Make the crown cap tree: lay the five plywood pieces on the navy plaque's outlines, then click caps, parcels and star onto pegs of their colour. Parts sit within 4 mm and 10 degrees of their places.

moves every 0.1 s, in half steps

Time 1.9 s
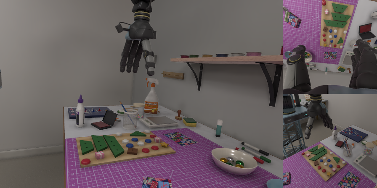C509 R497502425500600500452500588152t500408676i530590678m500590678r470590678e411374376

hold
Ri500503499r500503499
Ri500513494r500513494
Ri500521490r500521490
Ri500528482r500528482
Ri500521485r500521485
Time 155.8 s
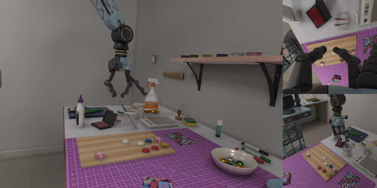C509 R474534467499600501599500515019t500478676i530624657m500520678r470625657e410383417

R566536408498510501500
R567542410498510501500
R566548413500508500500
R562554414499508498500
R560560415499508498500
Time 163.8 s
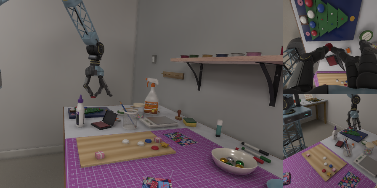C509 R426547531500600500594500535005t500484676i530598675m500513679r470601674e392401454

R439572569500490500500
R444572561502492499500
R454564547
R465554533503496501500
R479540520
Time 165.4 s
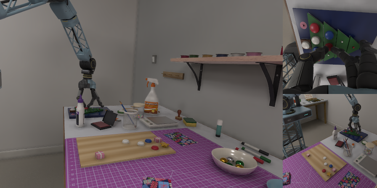C509 R409571548500600500591500543005t500484676i530598675m500513679r470601674e388419471

R500508500
R500506500
hold
hold
R499506498t500510496i500501499m500484493
R499512498t500512495m500481491
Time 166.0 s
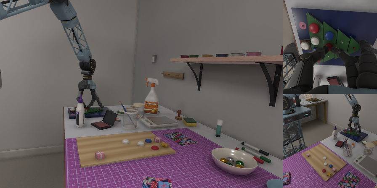C509 R409572549500600500591500543005t500484676i530598675m500513679r470601674e388420471

R500518500t500513495i500500499
R500526500i500498500
R499532498i500497501
R499536498i500497501
R499536498499500498500
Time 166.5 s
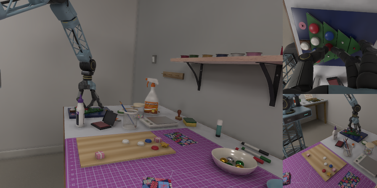C509 R409572549499600501590500543005t500484676i530596675m500513678r470601674e388420472

hold
hold
hold
R499526498t500511496i500502499m500483493r500508495
R499516498t500505497i500513494m500491496r500509494
R499508498t500499499i500522487m500501499r500516489
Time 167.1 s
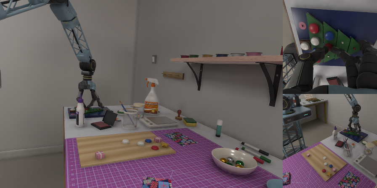C509 R409572549500600500590500543005t500484676i530598675m500513678r470604673e388420471

R499500498t500496500i500521487m500505500r500521484
R501490497t500496501i500516489
R503476497t500495501i500511491m500505501r500510491
R507460489t500498501i500507494m500502501r500504496
R513446481t500499500
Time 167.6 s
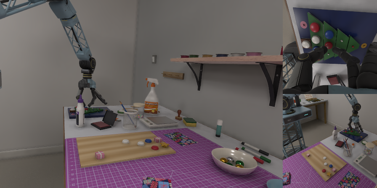C509 R410570548500600500590500543014t500480676i530622659m500518678r470623658e387417469

R524434465500502500500i500503497
R533424453m500499500
R542420437498504501500
R550420429498504501500i500503497
R556426420498506501500
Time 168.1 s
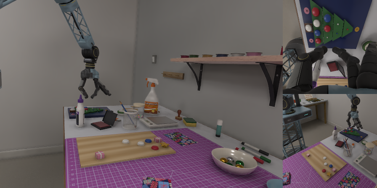C509 R418550535500600500591499541014t500480676i530620661m500518679r470625657e389402456

R559432417i500503497
R559440413498504501500i500503497
R561446410498504501500i500503497
R564454407500506500500i500506494
R565462405i500507494
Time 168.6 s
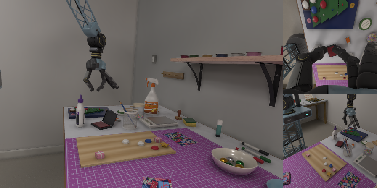C509 R434535514500600501593499537014t500480676i530618663m500518679r470625657e393388438

R567470404498504501500
R568478401498504501500i500503497
R568486401498506501500i500503497
R570496399
R570506399498504501500i500503497
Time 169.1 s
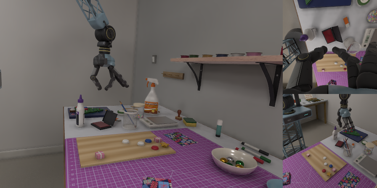C509 R451530489500600501594500533014t500480676i530621661m500518679r470625657e398382424

R570516401498504501500i500505496
R567526404500506500500
R565534405500506500500
R562544408
R561552410499504498500
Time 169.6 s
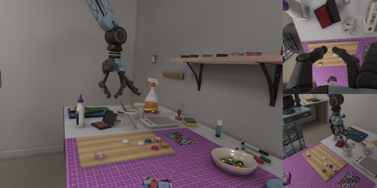C509 R466536468500600501596500530014t500480676i530623659m500518679r470625657e408382416

R558564415499504498500
R557570418500506500500
R554578423500506500500
R550584429
R541584438499504498500
